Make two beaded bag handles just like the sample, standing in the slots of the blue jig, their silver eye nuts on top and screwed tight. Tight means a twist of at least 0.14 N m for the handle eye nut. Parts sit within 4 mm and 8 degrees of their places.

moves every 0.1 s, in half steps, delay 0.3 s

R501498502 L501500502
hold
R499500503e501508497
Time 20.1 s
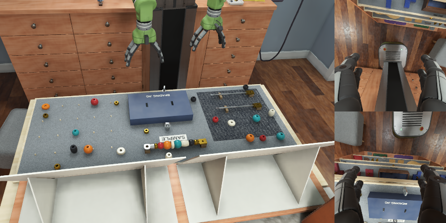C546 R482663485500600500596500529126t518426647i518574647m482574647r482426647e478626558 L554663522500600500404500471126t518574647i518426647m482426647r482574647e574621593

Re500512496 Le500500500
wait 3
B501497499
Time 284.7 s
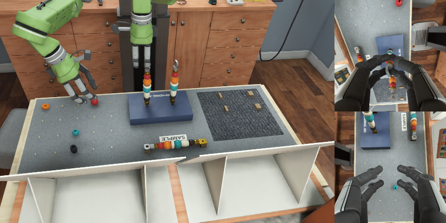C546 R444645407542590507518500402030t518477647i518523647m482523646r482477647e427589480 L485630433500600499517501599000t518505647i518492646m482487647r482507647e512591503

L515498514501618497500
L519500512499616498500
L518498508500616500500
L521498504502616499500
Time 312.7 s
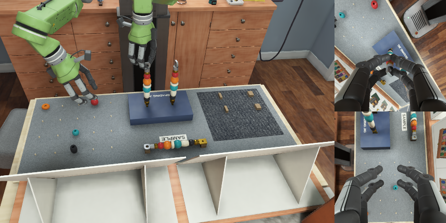C546 R444645407542590507518500402030t518477647i518523647m482523646r482477647e427589480 L485631435499600500547500588000t518506646i518493646m482488646r482511646e512591504

Lt500498499
Lt500502499i500499499m500501499r500499499
L502498503t500510500i500491500m500495500r500506500
Lt500515501i500486501m500491501r500510501
L502498503500500500500i500486501m500491501r500510501
hold
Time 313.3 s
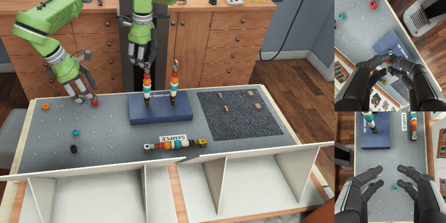C546 R444645407542590507518500402030t518477647i518523647m482523646r482477647e427589480 L485631435500600500548500588000t518508646i518493646m482487646r482512646e512591504

Li500496500m500497500r500503500
hold
hold
hold
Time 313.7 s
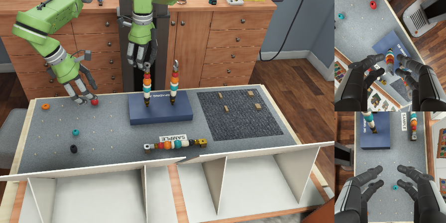C546 R444645407542590507518500402030t518477647i518523647m482523646r482477647e427589480 L485631435500600500548500588027t518522647i518478646m482478647r482522647e512591504

L503500501500492500500
L501500497500460500500
L499498491500424500500
L498498489500406500500
L501498490500408500500e497484488
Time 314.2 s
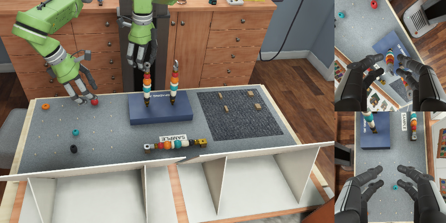C546 R444645407542590507518500402030t518477647i518523647m482523646r482477647e427589480 L485631434500600500537500593028t518522647i518478646m482478647r482522647e512590503

L503498494498442501500
L503498501498478501500
hold
L502498503
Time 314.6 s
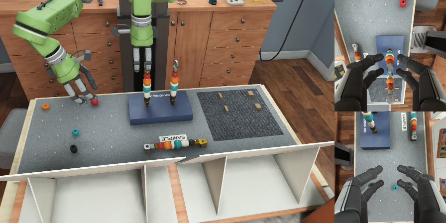C546 R444645407542590507518500402030t518477647i518523647m482523646r482477647e427589480 L485631431500600500478500598028t518522647i518478646m482478647r482522647e512586502

hold
hold
L502500503t500496500i500503500m500503500r500497500
Lt500494500i500505500m500505500r500495500
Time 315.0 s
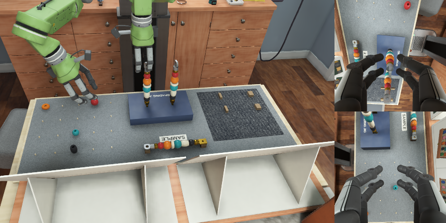C546 R444645407542590507518500402030t518477647i518523647m482523646r482477647e427589480 L485631431500600500477500597028t518522647i518478646m482478647r482522647e512586502

Lt500494500m500505500r500495500
Lt500494500i500505500m500505500r500494500
Lt500494500i500505500m500505500r500494500
Lt500494500i500505500m500505500r500494500
Lt500494500i500505500m500505500r500494500
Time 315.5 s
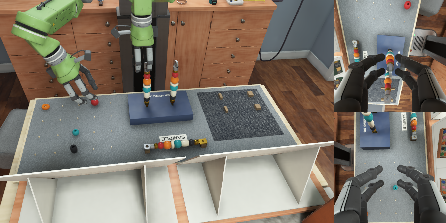C546 R444645407542590507518500402030t518477647i518523647m482523646r482477647e427589480 L485631431500600500477500597018t518516647i518482646m482482647r482517647e512586502

Lt500494500i500505500m500506500r500494500
Lt500495500i500505500m500506500r500494500
L502498503500506500500i500505500m500506500r500494500
L501500509500540500500i500505500m500501499r500499499
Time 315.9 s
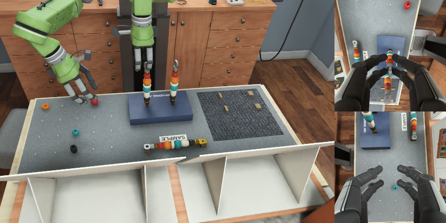C546 R444645407542590507518500402030t518477647i518523647m482523646r482477647e427589480 L485631431500600500477500597004t518508647i518488647m482488647r482511647e512586502

L502500515500576500500t500498499i500502499m500505498r500495498
L504500519500594500500t500494497i500507497m500510496r500490495
L506500518500596500500t500495498i500505498m500508497r500491497
L507500517500590500500i500505498
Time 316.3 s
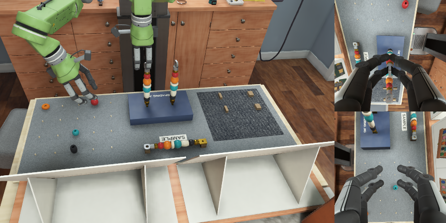C546 R444645407542590507518500402030t518477647i518523647m482523646r482477647e427589480 L485631432500600500496500600000t518505647i518492647m482489648r482510648e512588503

L508500514500582500500
L509500511500568500500t500496498
L508500509502556499500
L506500506502544499500r500491496
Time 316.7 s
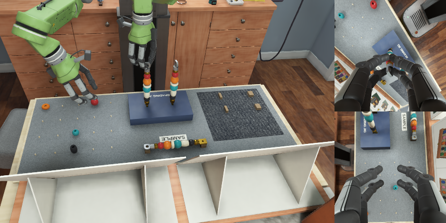C546 R444645407542590507518500402030t518477647i518523647m482523646r482477647e427589480 L485631435500600500560500580000t518504647i518492647m482489648r482510648e512592505

L505500504500532500500t500497498i500504497
L505500504500518500500
Li500504498
hold
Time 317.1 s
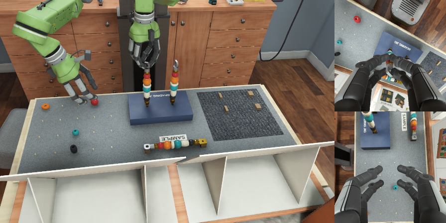C546 R444645407542590507518500402030t518477647i518523647m482523646r482477647e427589480 L487631436500600500585500552000t518504647i518492647m482489648r482510648e513593505

hold
L505500504500528500500e502500499
Re501502497 L510500506500552500500e505494504
L507500505501540502500
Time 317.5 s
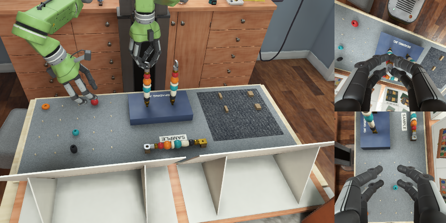C546 R444645407542590507518500402030t518477647i518523647m482523646r482477647e427589480 L487631436500600500588500548000t518504646i518491646m482488648r482510648e513593505

L505500504
L502500503500504500500
Li500504498
L501500502500500500500t500498499
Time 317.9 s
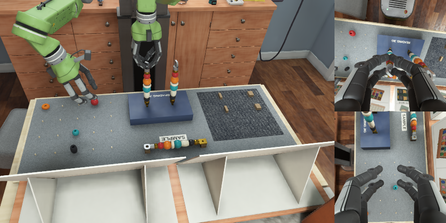C546 R444645407542590507518500402030t518477647i518523647m482523647r482477647e427590480 L488631437500600500597500525000t518504646i518491646m482488648r482511648e514592506

L501500502500490500500t500503499i500499499m500505497r500495497
L498500501500480500500t500513500i500490500m500496498r500505498
L497500502500470500500t500518500i500485501m500490499r500511499
L496498500498464501500t500516501m500489500r500512500
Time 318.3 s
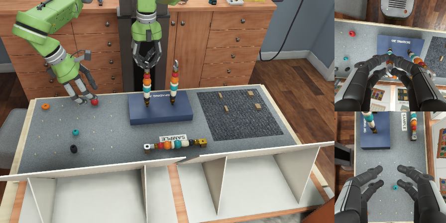C546 R444645407542590507518500402030t518477647i518523647m482523646r482477647e427590480 L488631437500600500596500528000t518505646i518491646m482488648r482511648e514592506

L497496499498462501500m500491500r500510500
L498498501500462500500m500496500r500504500
L498498501500464500500
L497496499500464500500t500499500i500501500
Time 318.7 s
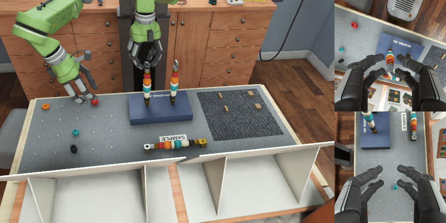C546 R444645407542590507518500402030t518477647i518523647m482523646r482477647e427590480 L487631436500600500586500551030t518523647i518477647m482478647r482522647e513591506

L497486499500468500500i500501500
L502472499500472500500
L520460498502478503500
L543456498505482509500e520478486
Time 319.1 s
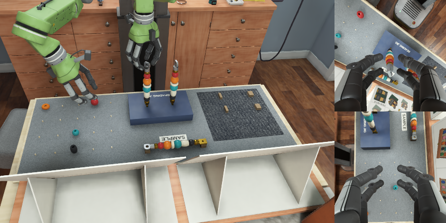C546 R444645407542590507518500402030t518477647i518523647m482523646r482477647e427590480 L486630436500600500570499571030t518523647i518477647m482477647r482523647e513587505

L570464494507480512500e536490482
Re500502496 L592480491511474515500e548490484
L599488491513470518500e554490482
L597492492511468519500
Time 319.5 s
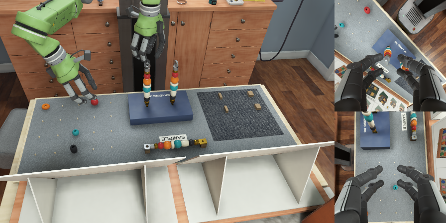C546 R444645407542590507518500402030t518477647i518523647m482523646r482477647e427590480 L494622434495600503558500581029t518523647i518477647m482477647r482523647e517583504

L592498495509468520500
L583504500508470521500e554502497
Re500496496 L577510506508470521500e551516500
L572516509506470522500e548520502
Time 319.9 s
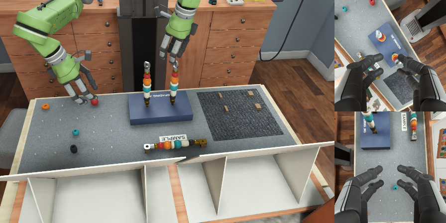C546 R444645407542591507518500402030t518477647i518523647m482523646r482477647e427590480 L514621432479597508538500593029t518523647i518477647m482477647r482523647e529581502

Re500496496 L569520511504470523500e546526508
L566526515503472521500
L560528516501472522500
L557532518501470522500
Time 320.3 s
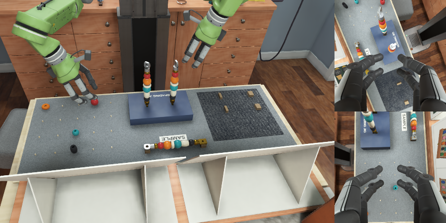C546 R444645407542590507518500402030t518477647i518523647m482523646r482477647e427590480 L529624433462592506516500599029t518523647i518477647m482477647r482523647e539585504

L554536522500470523500
L554538524498472524500
L553538523498472524500
L553538523497472523500
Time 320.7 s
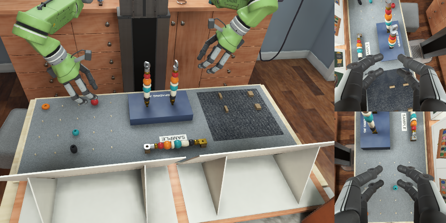C546 R444645407542590507518500402030t518477647i518523647m482523646r482477647e427589480 L541631436446584497494500600029t518523647i518477647m482477647r482523647e547591509

L551540524494470522500
L549540525492470523500
L550540526492470523500
L548538527491472521500
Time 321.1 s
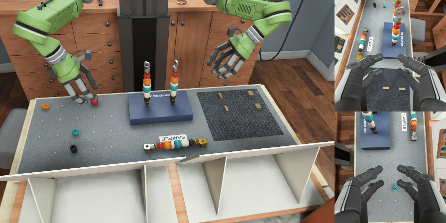C546 R444645407542590507518500402030t518477647i518523647m482523646r482477647e427589480 L552639440434573482473500596029t518523647i518477647m482477647r482523647e552599517

L542534524489476518500
L533526518492480514500
L519514510495488507500
L505504504499496503500
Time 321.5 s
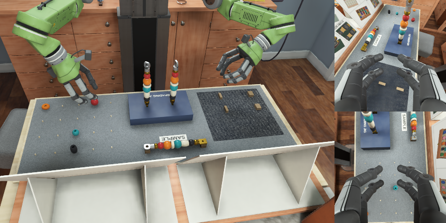C546 R444645407542591507518500402030t518477647i518523647m482523646r482477647e427589480 L562647445429561464454500589029t518523647i518477647m482477647r482523647e554607525

hold
hold
hold
hold
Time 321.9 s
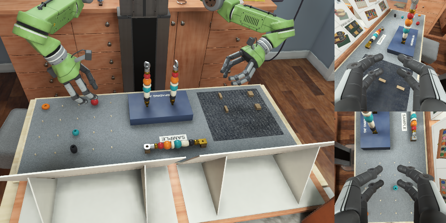C546 R444645407542591507518500402030t518477647i518523647m482523646r482477647e427589480 L564649445429557459450500586029t518523647i518477647m482477647r482523647e555608526

hold
L497500502
hold
hold
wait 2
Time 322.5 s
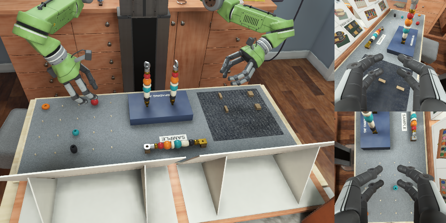C546 R444645407542591507518500402030t518477647i518523647m482523646r482477647e427589480 L564649445429557459450500587029t518523647i518477647m482477647r482523647e555608527

hold
hold
hold
hold
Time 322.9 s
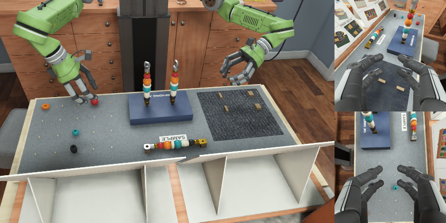C546 R444645407542591507518500402030t518477647i518523647m482523646r482477647e427589480 L564649445429557459450500587029t518523647i518477647m482477647r482523647e555608527

hold
hold
hold
hold
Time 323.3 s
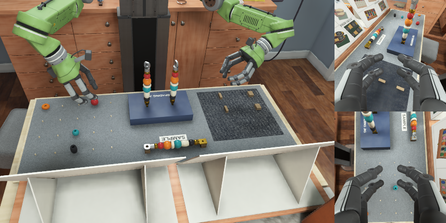C546 R444645407542591507518500402030t518477647i518523647m482523646r482477647e427589480 L564649445429557459450500587029t518523647i518477647m482477647r482523647e555608527

done
